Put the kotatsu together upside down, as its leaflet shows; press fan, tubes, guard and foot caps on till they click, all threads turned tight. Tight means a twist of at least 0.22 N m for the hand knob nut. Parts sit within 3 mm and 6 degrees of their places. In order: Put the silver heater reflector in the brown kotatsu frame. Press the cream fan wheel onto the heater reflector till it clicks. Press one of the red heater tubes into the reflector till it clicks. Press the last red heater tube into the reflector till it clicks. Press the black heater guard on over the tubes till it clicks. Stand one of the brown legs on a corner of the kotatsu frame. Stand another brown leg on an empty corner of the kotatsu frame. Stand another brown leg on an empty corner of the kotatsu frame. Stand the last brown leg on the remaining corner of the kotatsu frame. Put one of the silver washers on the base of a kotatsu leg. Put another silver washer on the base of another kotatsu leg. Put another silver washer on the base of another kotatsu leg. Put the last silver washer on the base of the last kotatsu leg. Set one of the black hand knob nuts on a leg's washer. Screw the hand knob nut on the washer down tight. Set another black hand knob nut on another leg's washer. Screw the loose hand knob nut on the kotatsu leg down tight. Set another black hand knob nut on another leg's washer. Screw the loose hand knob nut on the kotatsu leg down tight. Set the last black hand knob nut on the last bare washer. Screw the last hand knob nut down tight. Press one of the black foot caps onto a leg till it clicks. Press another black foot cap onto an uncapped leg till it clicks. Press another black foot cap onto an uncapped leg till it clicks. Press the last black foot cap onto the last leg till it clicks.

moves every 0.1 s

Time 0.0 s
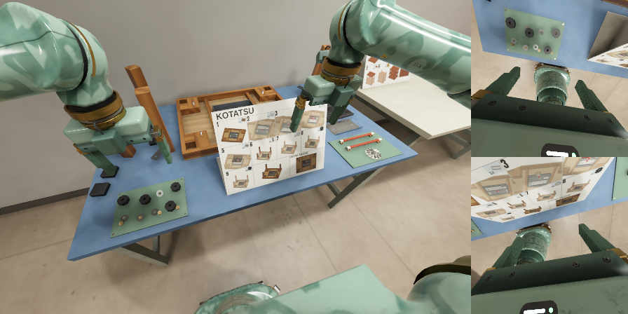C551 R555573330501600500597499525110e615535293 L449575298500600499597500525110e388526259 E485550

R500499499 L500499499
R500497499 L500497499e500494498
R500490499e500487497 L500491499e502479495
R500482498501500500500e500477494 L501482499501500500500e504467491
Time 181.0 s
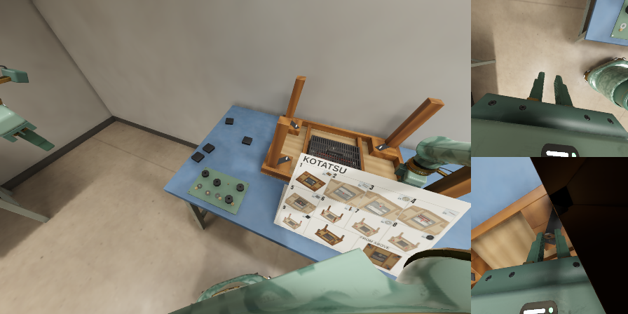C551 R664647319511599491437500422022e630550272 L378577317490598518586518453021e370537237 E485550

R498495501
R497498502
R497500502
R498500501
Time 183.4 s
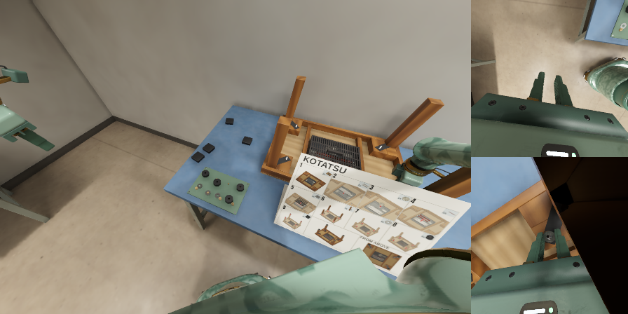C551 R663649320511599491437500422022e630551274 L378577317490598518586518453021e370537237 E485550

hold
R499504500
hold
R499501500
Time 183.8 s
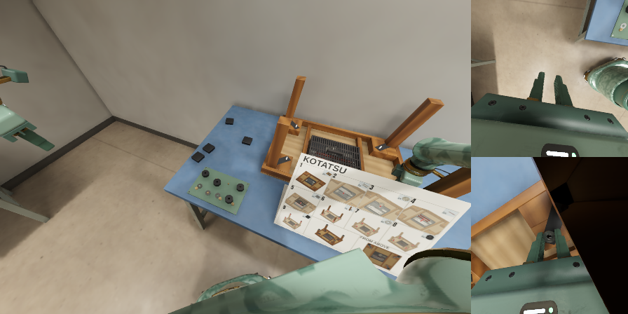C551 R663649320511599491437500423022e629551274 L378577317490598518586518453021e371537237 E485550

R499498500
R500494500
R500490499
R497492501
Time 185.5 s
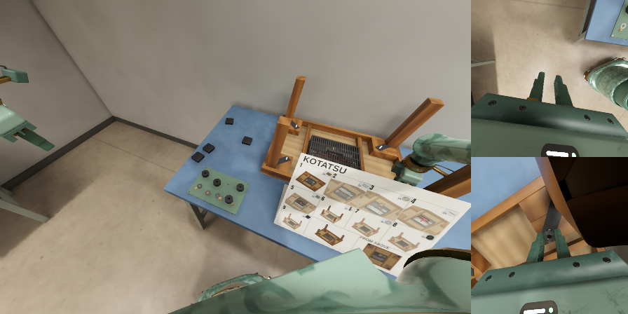C551 R662646321511599491437500422022e630550273 L378577317490598518586518453021e370537237 E485550

R501505500
R500505499
R500507499
R500509500
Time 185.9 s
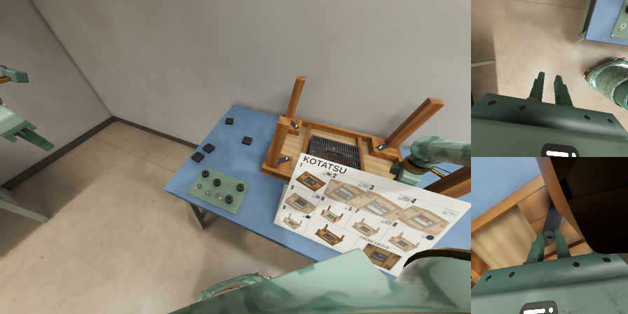C551 R662649321511599491437500422022e629551274 L378577317490598518586518453021e370537237 E485550

R500508500
R500505500
hold
hold
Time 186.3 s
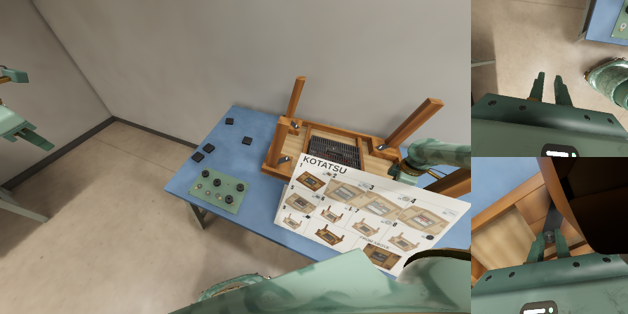C551 R662651321511599491437500422022e628553276 L378577317490598518586518453021e370537237 E485550

hold
R500501500500500500510
R500501500500500500509
hold
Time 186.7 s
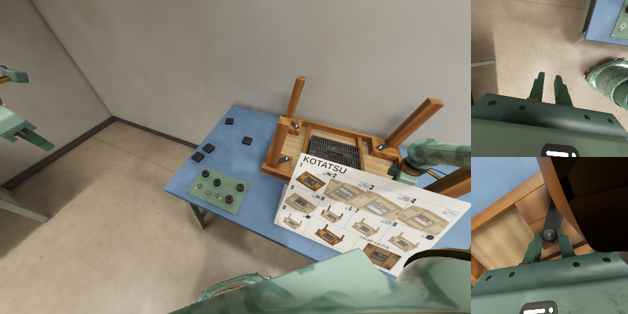C551 R662651321511599491437500422030e628553276 L378577317490598518586518453021e370537237 E485550

hold
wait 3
R500492499
R500480499
R499464499
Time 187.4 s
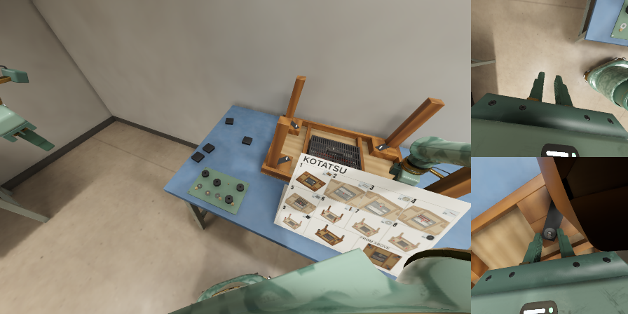C551 R662648321511599491437500422031e629550273 L378577317490598518586518453021e370537237 E485550

R495454500500498500500
R484458502500492501500
R472466504500485501500
R458470507500477501500
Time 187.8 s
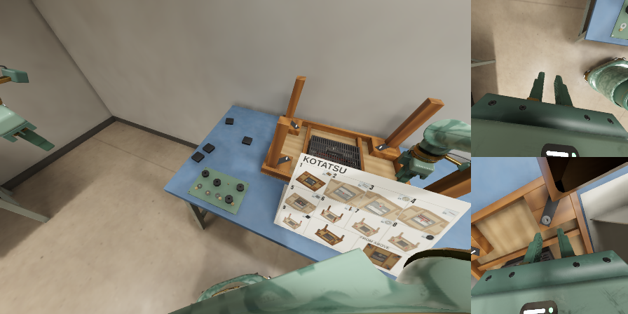C551 R656631323511599493446500416031e634544263 L378577317490598518586518453021e370537237 E485550

R448468510500471502500
R442466511500469502500
R441466511500469502500
R441466511500468503500
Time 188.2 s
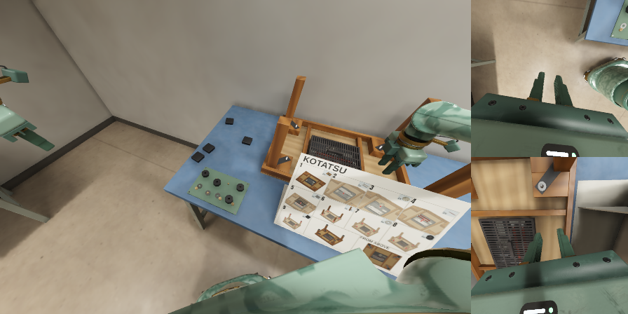C551 R633617327512599499485501401031e636542259 L378577317490598518586518453021e370537237 E485550

R441467510499468503500
R440466510499468503500
R440466510499468502500
R441467510499468502500
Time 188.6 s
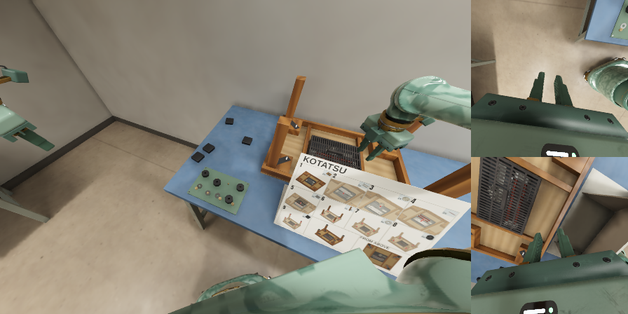C551 R609604332508600503529500404031e634541264 L378577317490598518586518453021e370537237 E485550

R441467511499468502500e488495531
R440466510498468502500e484491534 Le500498501
R440466509498469502500e481489536
R440468509498469502500e477488538
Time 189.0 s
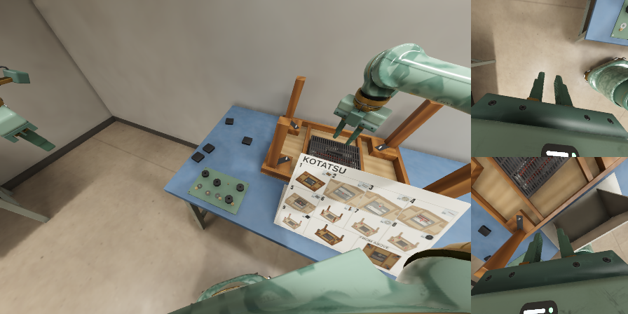C551 R585590336505600504568500427031e628539278 L378578317490598518586518453021e370537237 E485550

R437472508498469502500e471485540
R432485504498471501500e466489541
R429500500499474501500e464496539
R432519495499481501500e464505535
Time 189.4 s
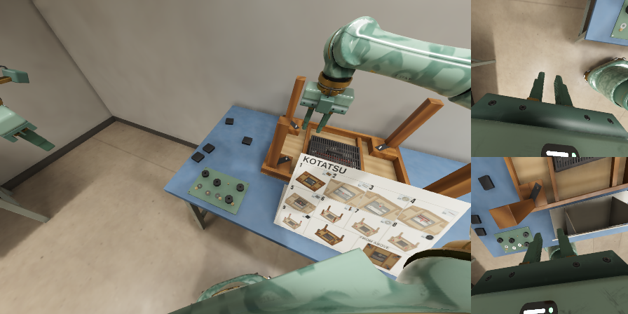C551 R561583339502600502591499458031e615534295 L378577317490598518586518453021e370537237 E485550

R439530492499487501503e465511530
R444537490500490501500e465514526
R446539489500492501500
R447539490500492501500
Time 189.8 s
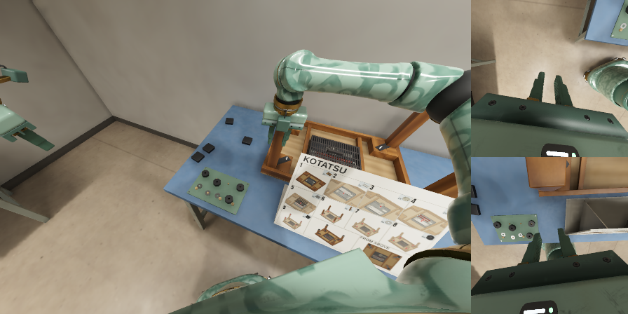C551 R533597335502600502597499478034e599539307 L378577317490598518586518453021e370537237 E485550

R446541490500492501500
R447541489500492501500
R447540489500493501500
R447539489500493501500
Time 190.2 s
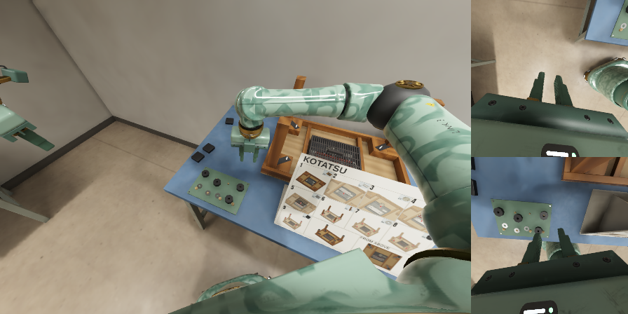C551 R510613331501600501599499489034e580548314 L378577317490598518586518453021e370537237 E485550

R447540489500492501503
R446541489500492501500
R447540490500492501500
R448539490500493501500
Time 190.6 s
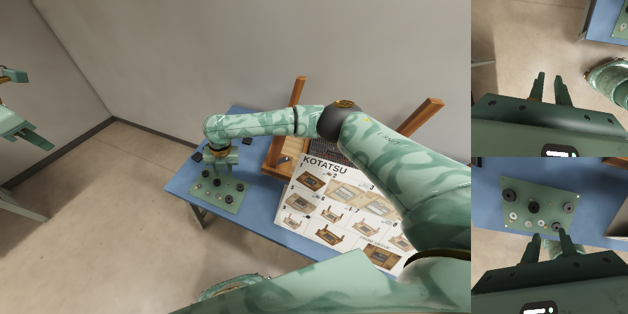C551 R488630326501600499600499501037e557559315 L378577317490598518586518453021e370537237 E485550

R454537491501493501500
R465536493501495502500
R478535496501497501500
R490532498
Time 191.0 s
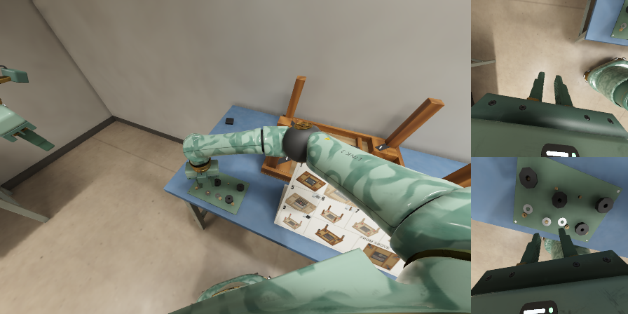C551 R473644324501600499600499510037e540569309 L378577317490598518586518453021e370537237 E485550

R497526500
R501516501
hold
R501501500500500501500
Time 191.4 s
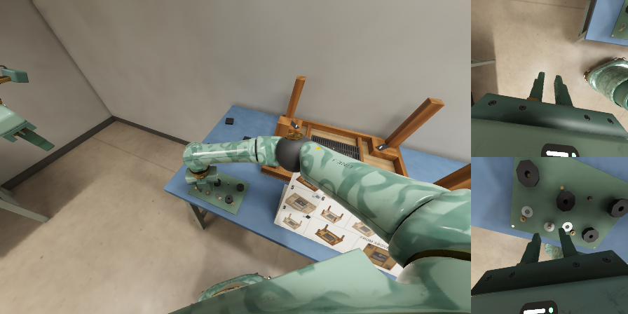C551 R472652324501600500600499510037e538573306 L378577317490598518586518453021e370537237 E485550

hold
hold
hold
hold
hold
R501499500
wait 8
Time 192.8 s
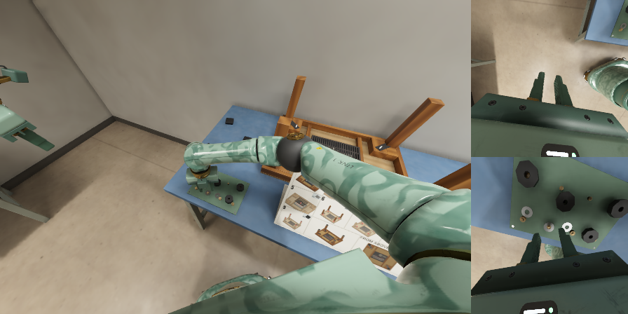C551 R472652324500600500600500510037e539573307 L378577317490598518586518453021e370537237 E485550

R500510501
R500520502500501500500
R500523501
R499517501
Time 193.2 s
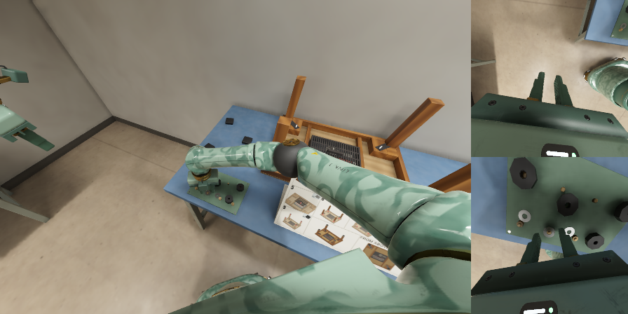C551 R472658324500600499600500509037e536577304 L378577317490598518586518453021e370537237 E485550

R500510500
hold
hold
hold
